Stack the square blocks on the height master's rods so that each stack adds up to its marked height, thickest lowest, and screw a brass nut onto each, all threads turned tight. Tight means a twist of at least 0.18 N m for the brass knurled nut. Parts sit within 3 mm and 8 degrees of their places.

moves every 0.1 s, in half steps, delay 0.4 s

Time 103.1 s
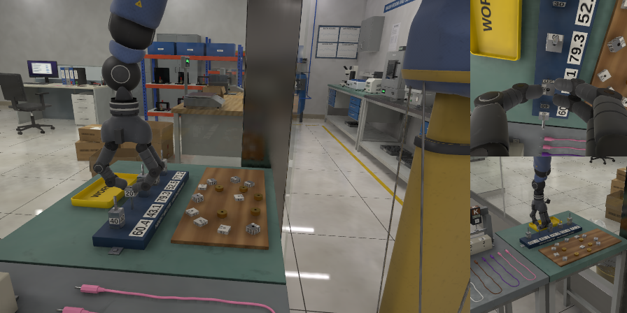C518 R439572411500600500600500498016t500479659i515518660m485518660e498396375

hold
hold
hold
R502498502t500510494i500493497m500492496
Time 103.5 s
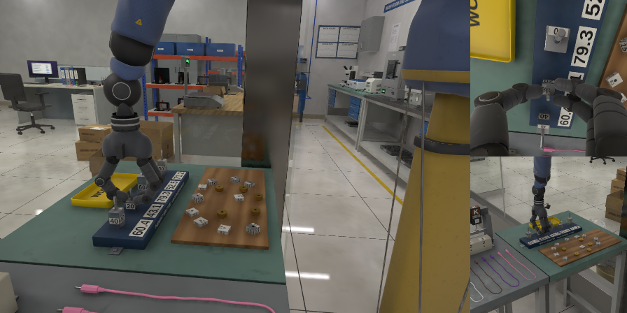C518 R439580411500600500600500498016t500479659i515518660m485518660e496401377

Rt500504498i500497499m500497499
Rt500499500i500501500m500501500
Rt500498500i500502500m500502500
Rt500496500i500504500m500504500
Rt500496500i500504500m500504500
hold
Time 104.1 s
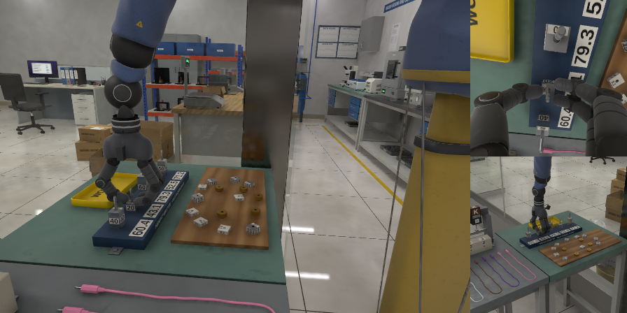C518 R439580411500600500600500498016t500479659i515518660m485518660e496402377

hold
R502494500t500501500
R502482500
R502466502t500501500
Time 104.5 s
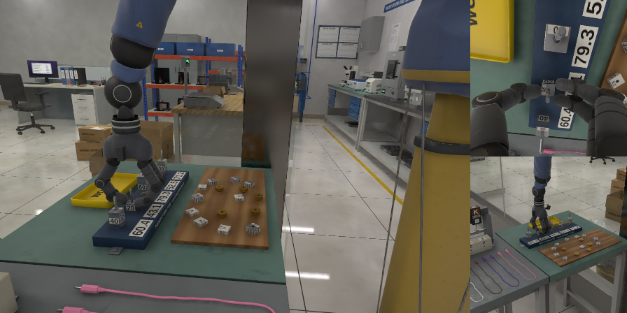C518 R439581411500600500600500498023t500476659i515521661m485521660e496402378

R504444502t500500499
R510430503500498500500
R525436514500488500500
R548456528500476498500
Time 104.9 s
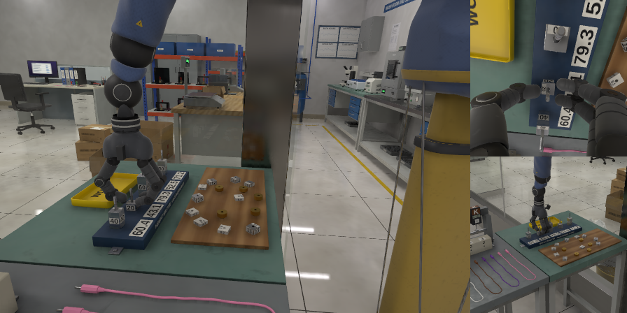C518 R439579411500600500600500498024t500476659i515522661m485522660e496401377

R574484546500462498500
R593508558500450500500e497522490
R603530563500446500500e490540497
R601538561500446498500
